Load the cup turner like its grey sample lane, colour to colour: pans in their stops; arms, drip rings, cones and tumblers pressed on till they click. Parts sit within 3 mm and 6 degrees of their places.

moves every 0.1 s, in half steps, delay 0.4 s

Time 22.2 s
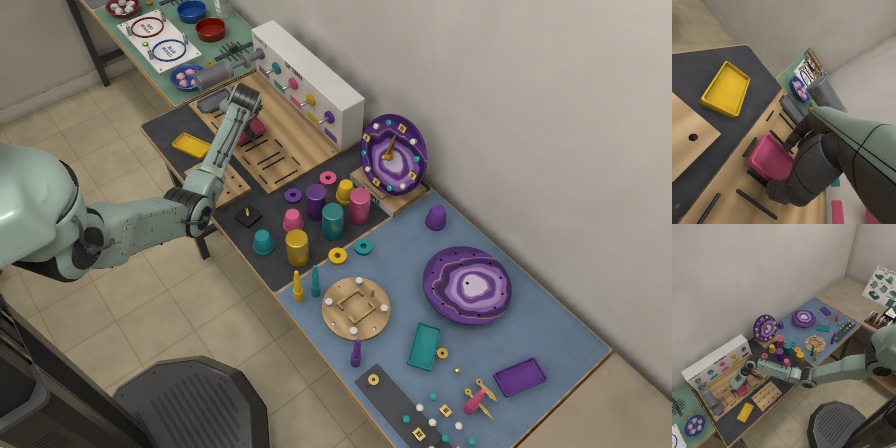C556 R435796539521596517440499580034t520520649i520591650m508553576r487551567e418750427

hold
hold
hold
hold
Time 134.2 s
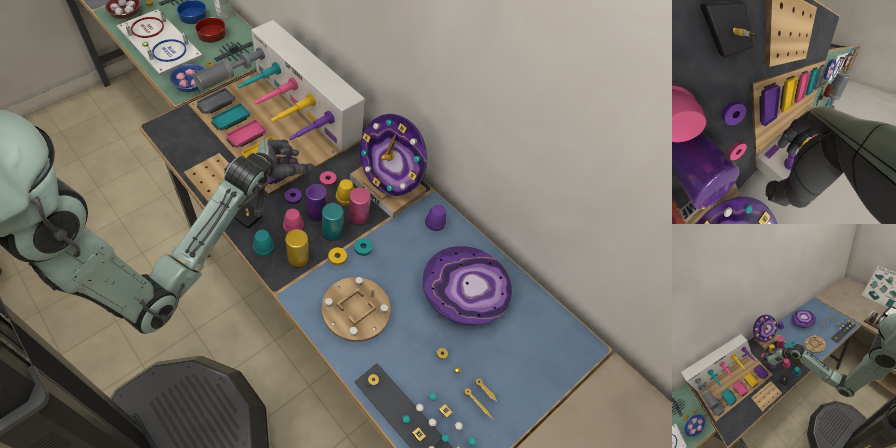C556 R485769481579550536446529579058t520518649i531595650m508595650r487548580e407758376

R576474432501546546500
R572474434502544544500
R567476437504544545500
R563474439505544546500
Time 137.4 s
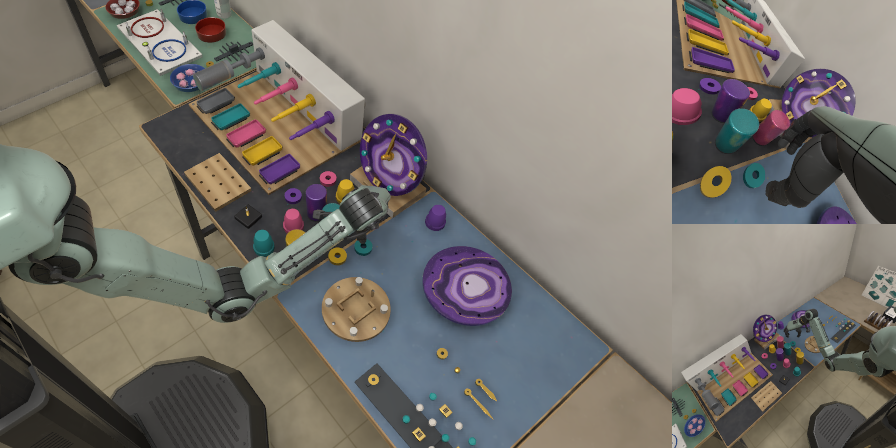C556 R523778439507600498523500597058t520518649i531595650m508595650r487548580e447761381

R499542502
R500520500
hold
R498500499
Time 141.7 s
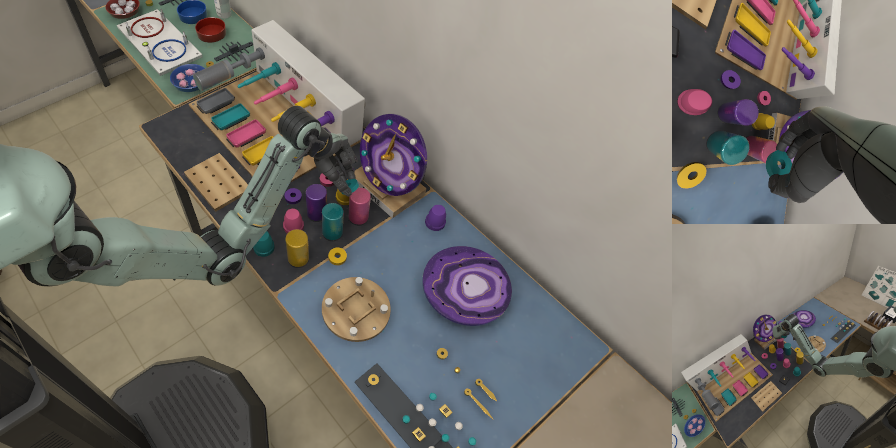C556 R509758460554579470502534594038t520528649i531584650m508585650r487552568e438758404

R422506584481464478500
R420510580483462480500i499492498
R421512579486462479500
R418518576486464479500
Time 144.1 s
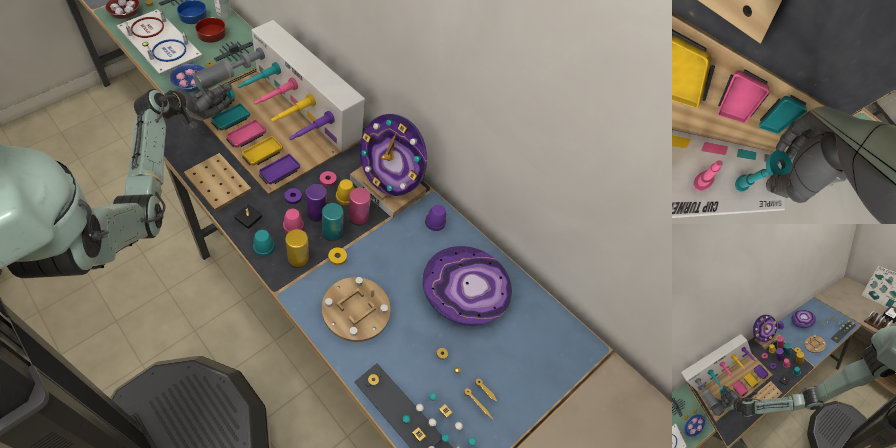C556 R424777558575498566474591533037t520528649i531584650m508585650r487552568e391753428

Rm499492498
hold
R500498500
hold
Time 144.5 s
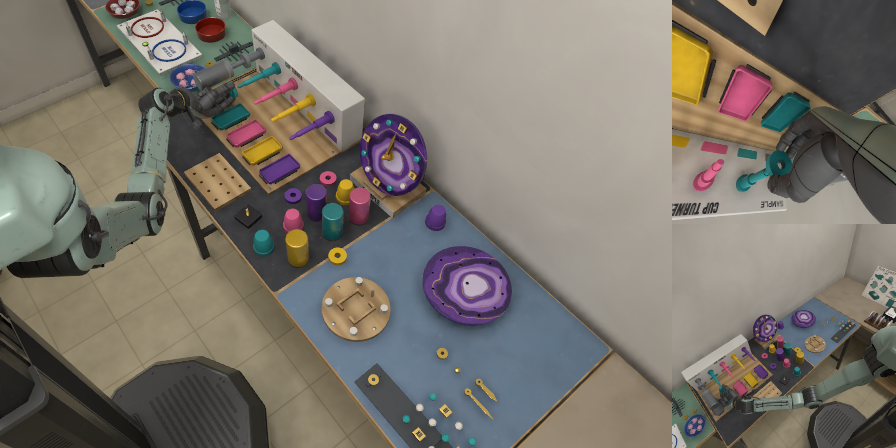C556 R424777558575498566474591533038t520528649i531584650m508585650r487552568e391753428

hold
R510498507
R518498513
R522498517
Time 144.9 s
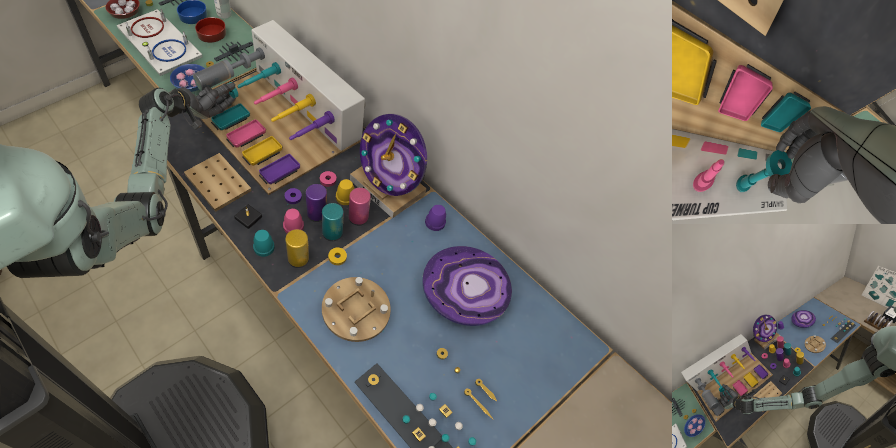C556 R424777558575498566474591533038t520528649i531585650m508585650r487552568e391753428

R523500520
R524498521
R526500519
R522500517
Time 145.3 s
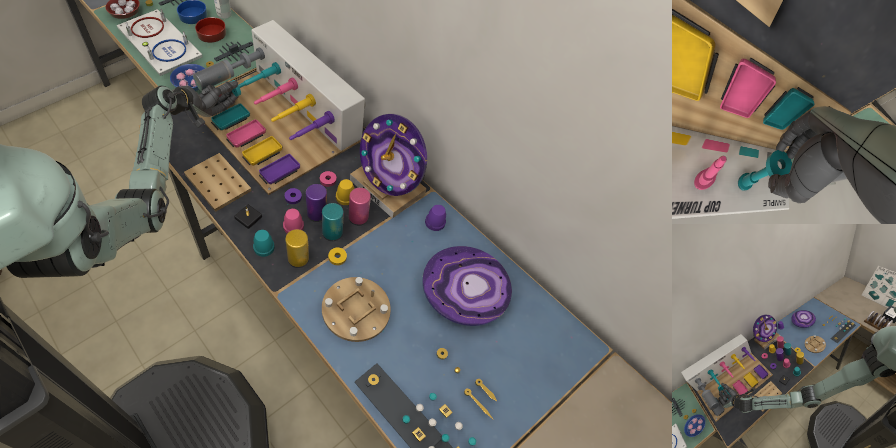C556 R428776561575498566474591533038t520528649i531585650m508585650r487552568e393751430

R516500512
hold
hold
hold
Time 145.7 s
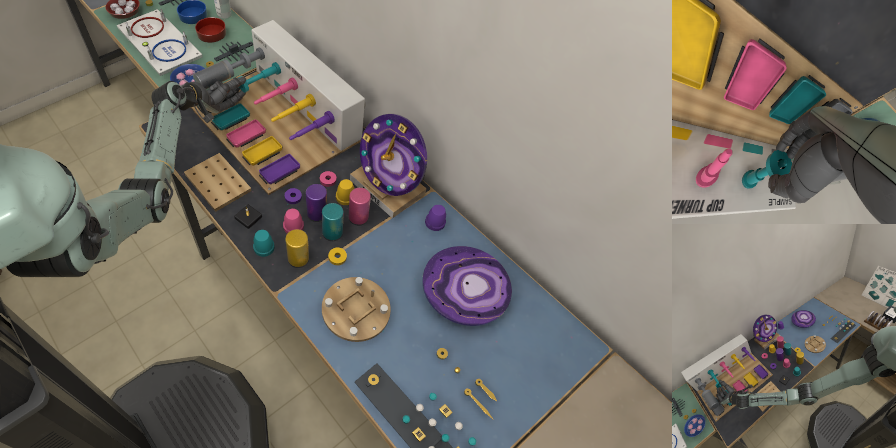C556 R433776565575498566474591533038t520528649i531585650m508585650r487552568e395747435

R500500500
R503500502t501517496i499493498m500490497r500499500
R516500512t502528492i498487497m500485495r500499501
R530500523t503537488i498483496m500481493
R543500532t503537487
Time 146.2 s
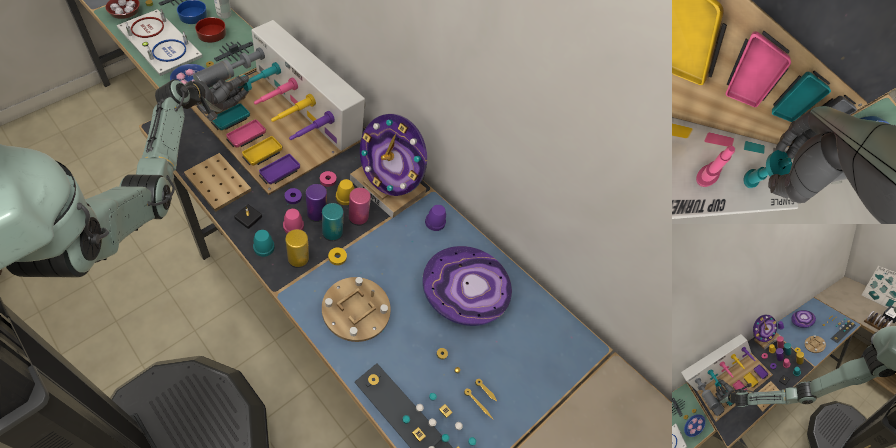C556 R434776566575498566474591533038t520528649i531585650m508585650r487552568e395746435

R548498536t504541485i498481495m499478492r500500499
R542498531t505546481i497478493m499476490
R529500524t506549478i497476492m499473489
R523500520
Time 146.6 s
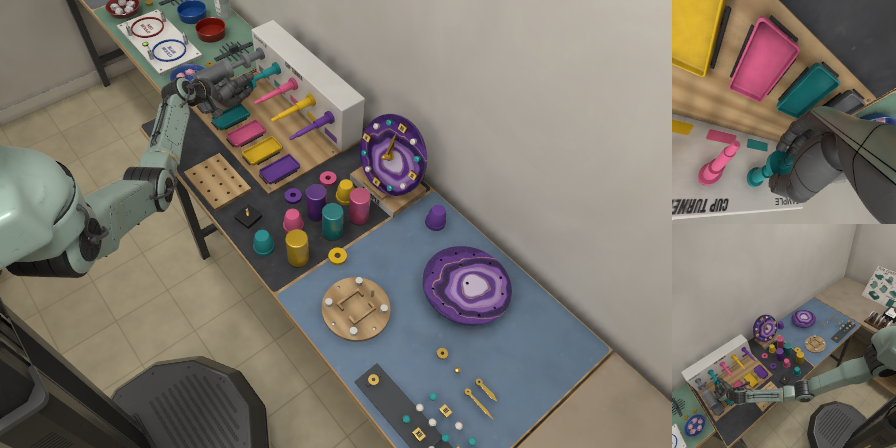C556 R440776570575498566474591533036t520529648i531584650m508585650r487551568e398740441

R529498524i496475492m499475490
hold
R526496519
R527494518
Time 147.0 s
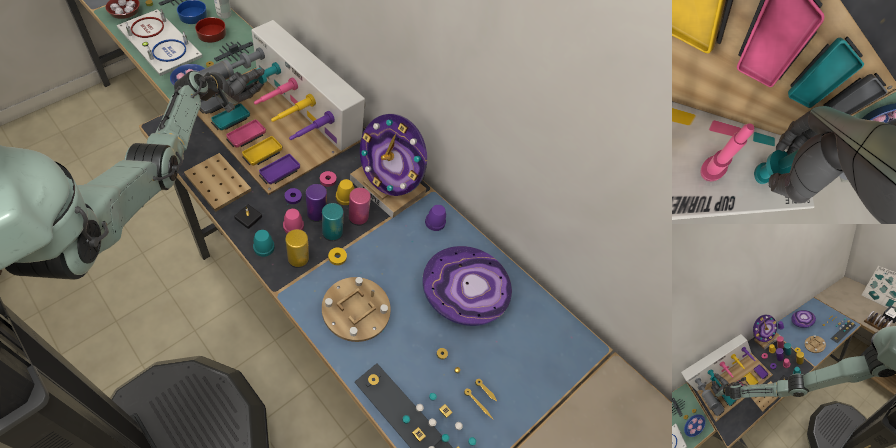C556 R445776575575498566474591533035t520529648i532583649m508584649r487551567e401730448

hold
R525494516
R516494509
R506494502
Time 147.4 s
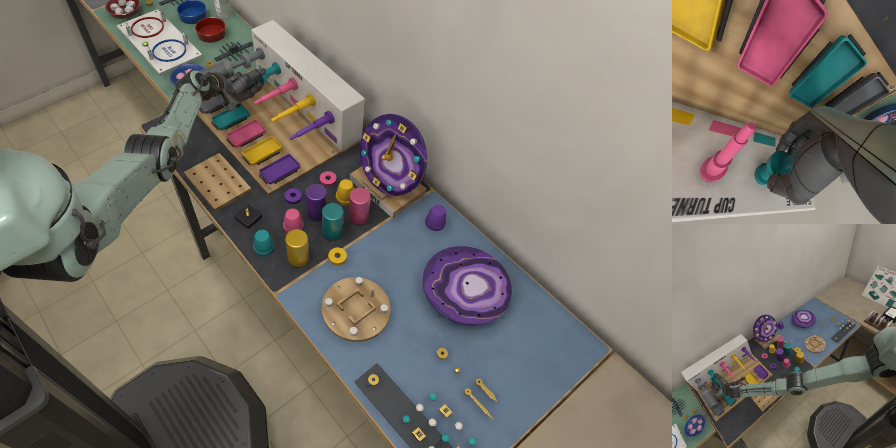C556 R446777575575498566474591532035t521527648i530581649m507582648r487551567e402727449

R501494498
R498494496
hold
R501496496
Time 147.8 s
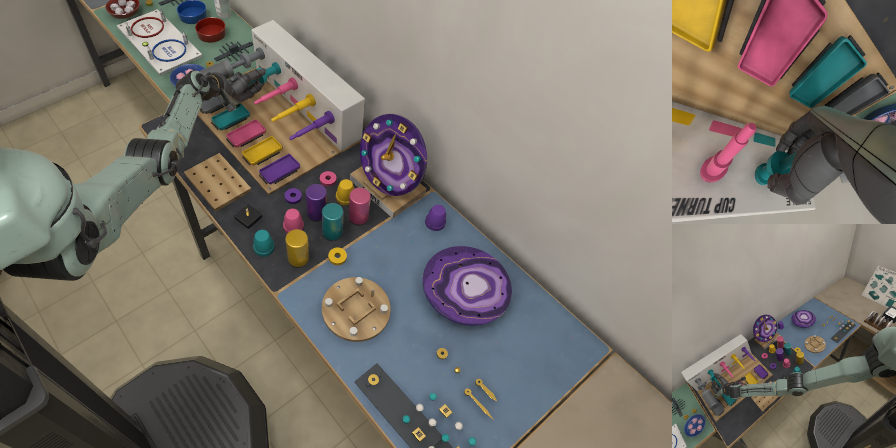C556 R445777575575499566473591532035t521527648i530581649m507582648r487551567e402731447

R500496497
R498496499501500498500
hold
Rt503539486i498482495m500482493
Rt501514497i499494499m500493498
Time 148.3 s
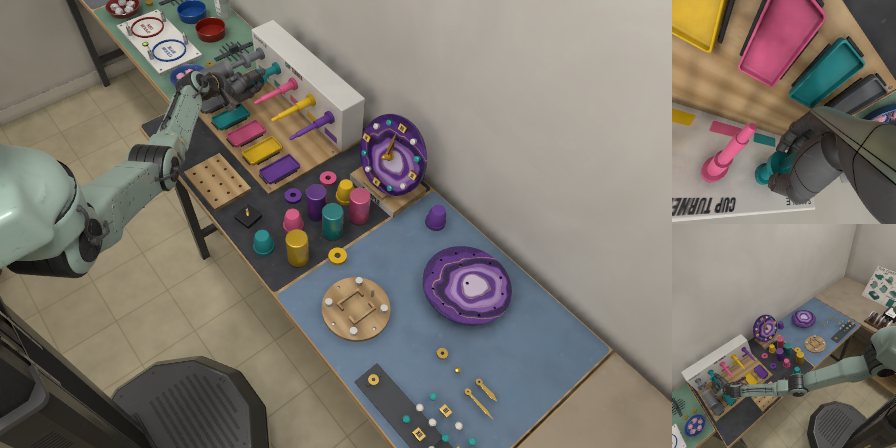C556 R445777575575499566473591532035t521528648i530582649m507583649r487551567e401733446

R498496496t500499500i500501500m500500501
Rm500501500
hold
Rt499500500i499500500m500500499
Rt500497500i499501500m500501500
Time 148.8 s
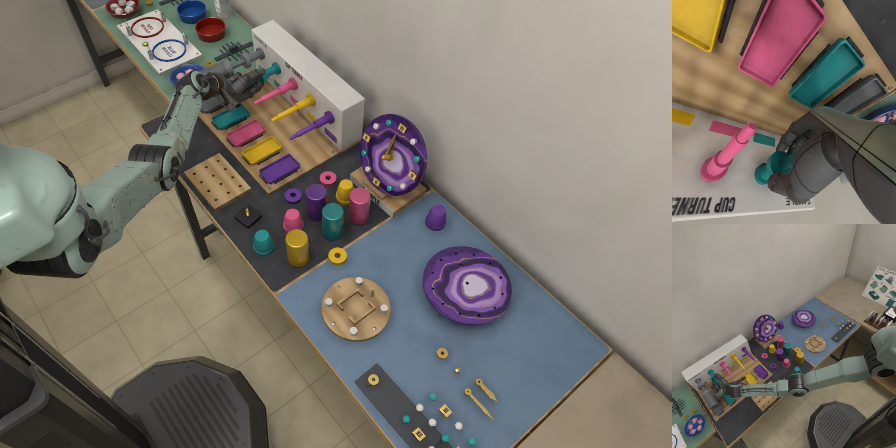C556 R445777575575499567473591532037t521527649i531582650m507584649r487551567e401733446

Rt499493500i500506500m500506500r500499503
Rt499491500i500511500m501511500r500498507
Ri500514500m501511500r500498509
Rt499497500i500506500m501505500
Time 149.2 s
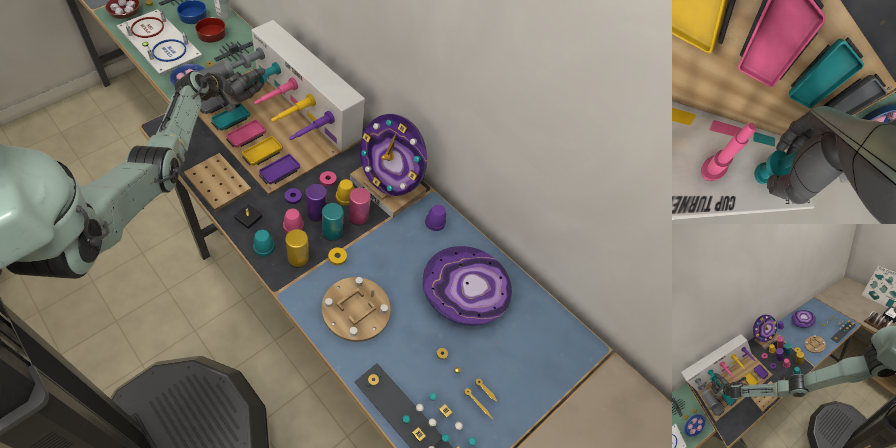C556 R445776574575498567474591532041t521526649i530585650m507586649r487551567e401733445

Ri501500500m500499500r500499505
Ri500496500
R488502489i500497500m500498500r500500502
R474504478499500502500t500501500
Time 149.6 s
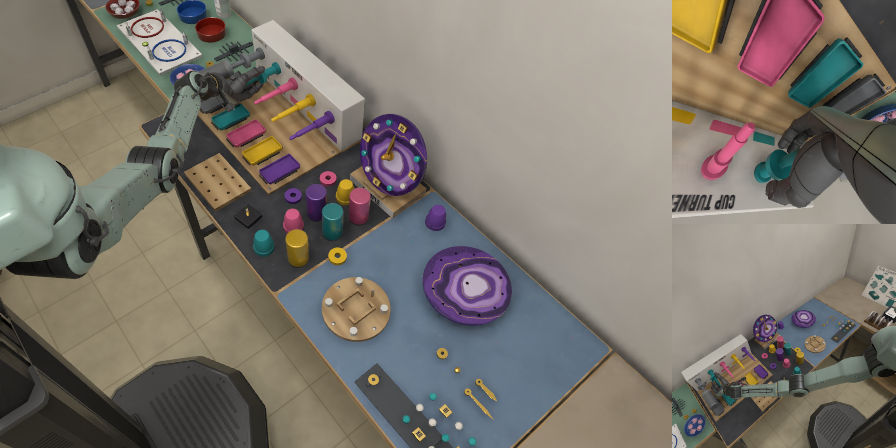C556 R445776574575498567474591533059t520518649i530596650m508596649r487549574e401733445

R456502465r500500501
R445498454500502500500
R444498441500506503500
R456494432500510507500
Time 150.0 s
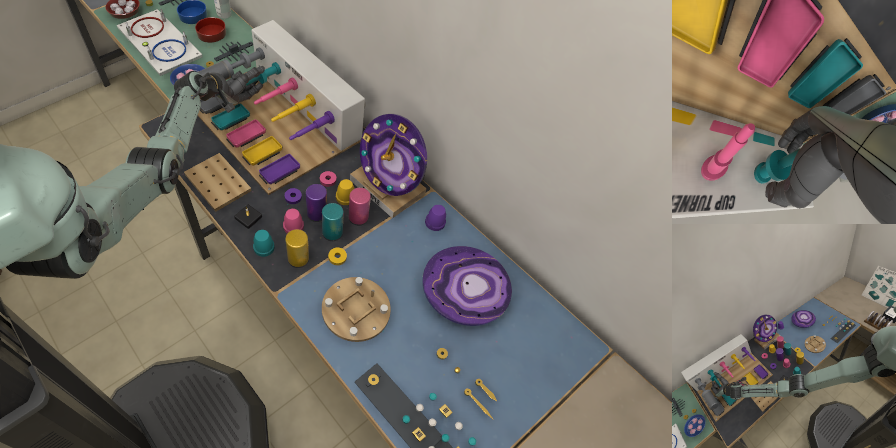C556 R443777573575498567473591532059t519517649i531595650m508595649r487548579e400738442

R477488423500518513500
R502482417503526520500
R529474412506534525500
R550466410507540528500
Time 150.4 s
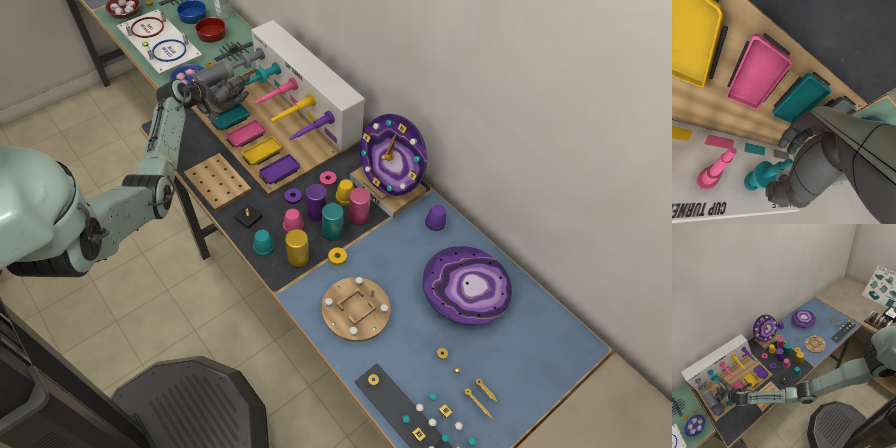C556 R432777562576501565471590532058t519518649i531595650m508595649r487548580e394751431

R563462415508544529500
R571460421511546528500
R576460425514546525500
R579458427515546524500
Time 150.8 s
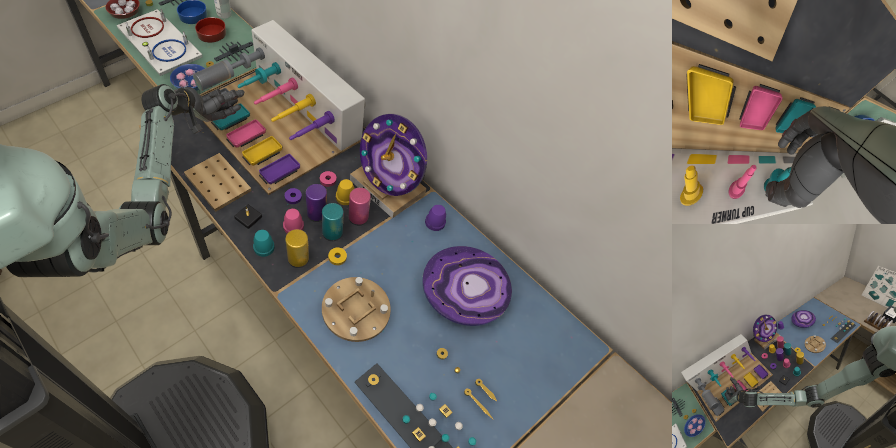C556 R434773542586513549464584541058t519518649i531595650m508595649r487548580e395758422

R581458425515546524500
R582460424518548523500
R583462425519548522500
R583464425520548520500
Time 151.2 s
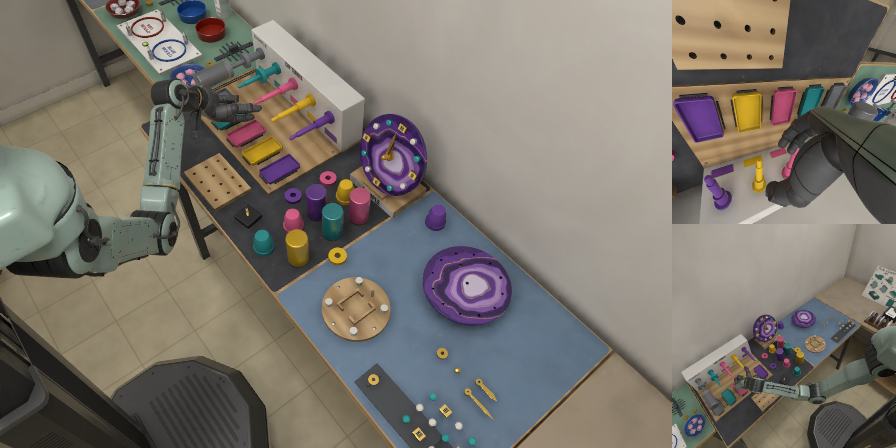C556 R450765523593529522464572560058t519518649i531595650m508595649r487548580e401760419

R583466422523548520500
R581470418524546518500
R579474417524546518500
R575478416524546518500
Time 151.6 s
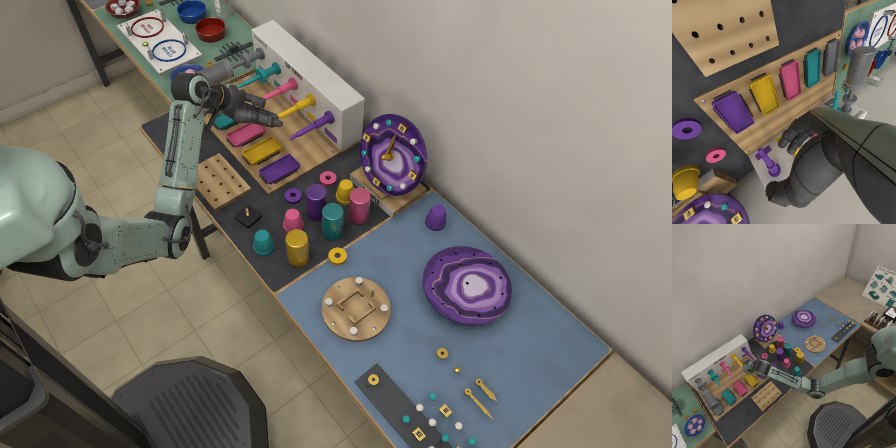C556 R467757506590544495476557579058t519518649i531595650m508595649r487548580e409759418

R573482415525544516500
R572488414525544516500
R567494410527544518500
R564500408527542518500
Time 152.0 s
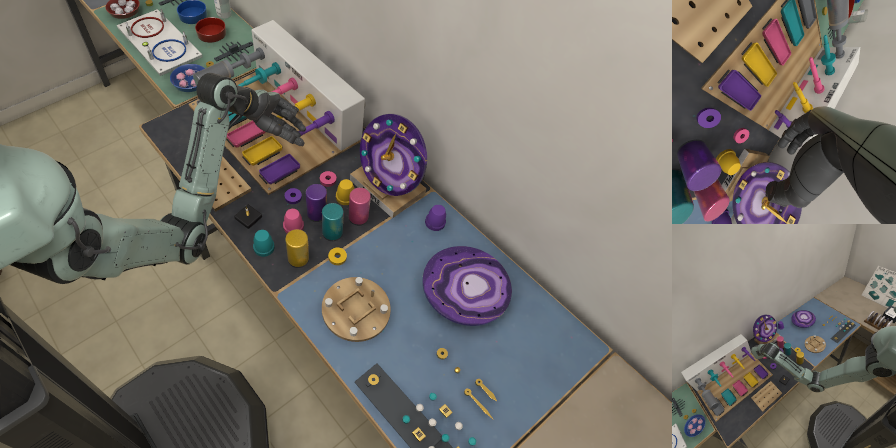C556 R484751486576560476499538592058t519518649i531595650m508595649r487548580e419759414

R558510409527540518500
R555520409528540519500
R547534410530538523500
R537546413531534526500
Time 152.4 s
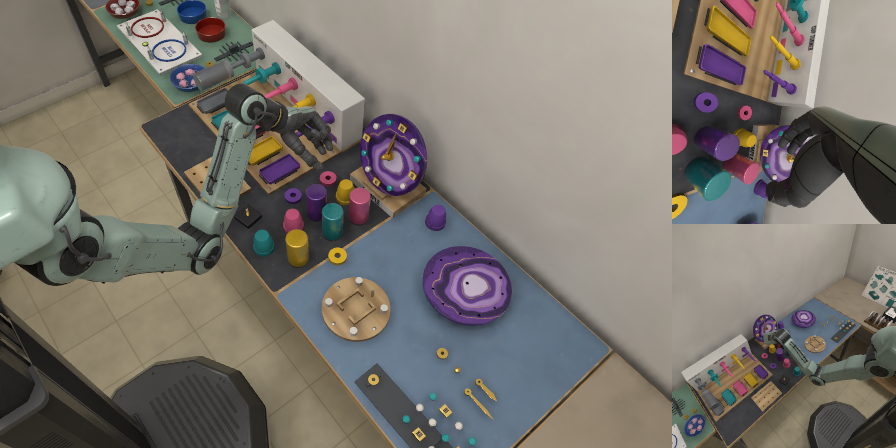C556 R498750466557575468527520594058t519518649i531595650m508595649r487548580e428761407

R524562421530530527500
R513578430531526528500
R498594446530520530500
R486602462527514528500
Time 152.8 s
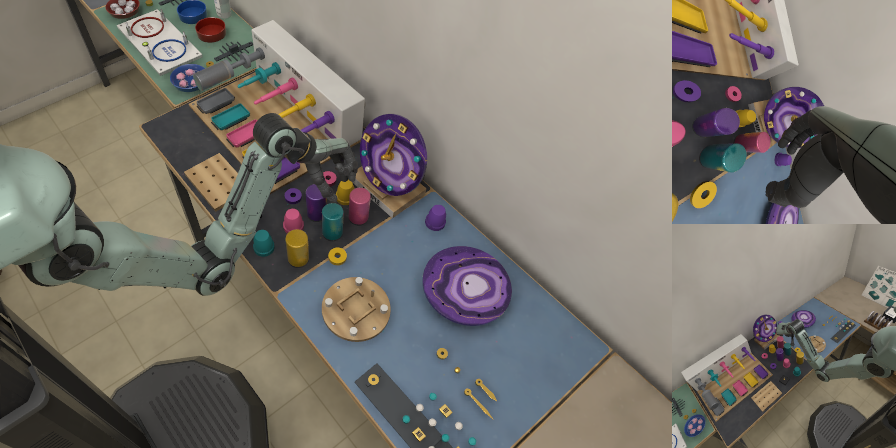C556 R508755449537588472549507587058t519518649i531595650m508595649r487548580e433763397

R484600478519510522500
R486592489512506514500
R492568497506502505500
R498544499502500501500
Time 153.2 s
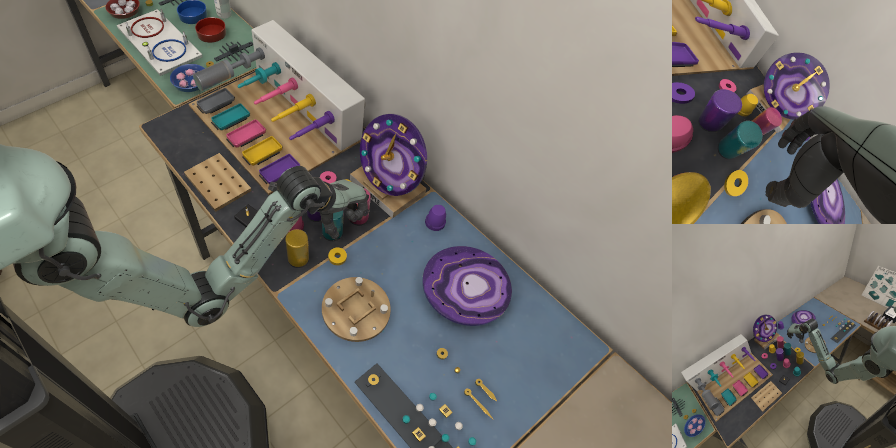C556 R509775433509599492566500576058t519518649i531595650m508595649r487548580e426771378

R500520500
hold
hold
hold
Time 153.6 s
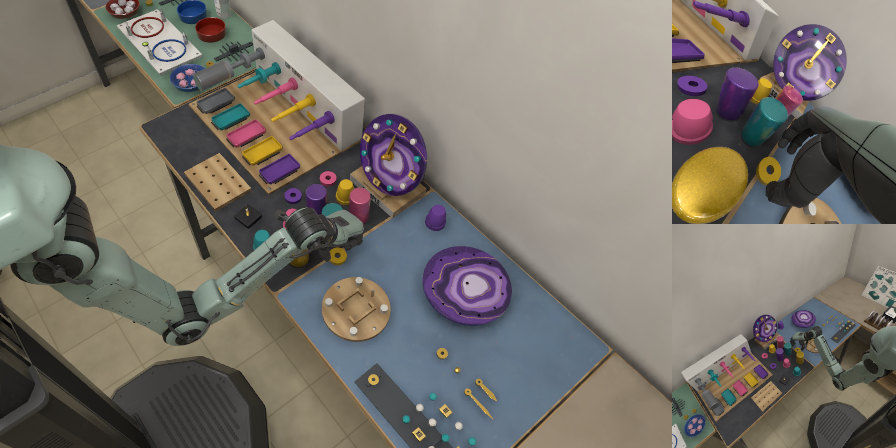C556 R506793431500600500568500573058t519518649i531595650m508595649r487548580e419774373

hold
R500514500
R497528500
R497530500
R498524499
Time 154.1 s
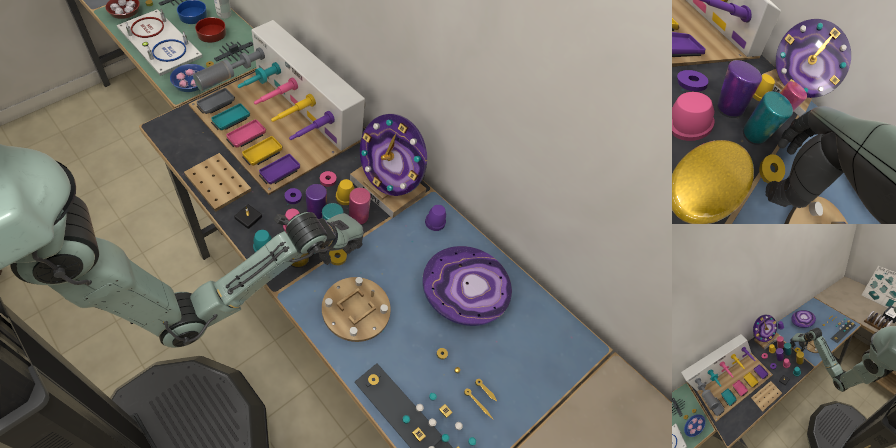C556 R506795431500600500568500573058t519518649i531595650m508595649r487548580e419774373

R500514500501500498500
hold
hold
hold
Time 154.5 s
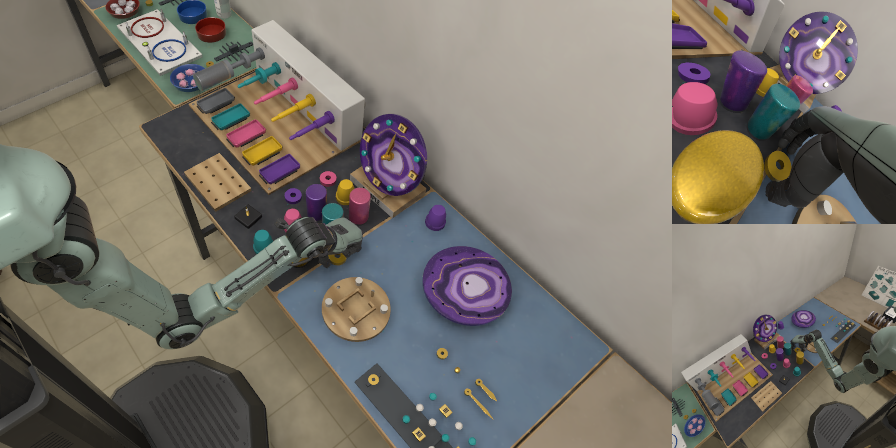C556 R506800432500600500568501573058t519518649i531595650m508595649r487548580e417775372

Rt500503500i500497500m500497500
Rt500507500i500493500m500494500
Rt500510500i500490500m500491500
Rt500512500i500489500m500489500
Rt500512500i500489500m500489500
Rt500512500i500490500m500489500
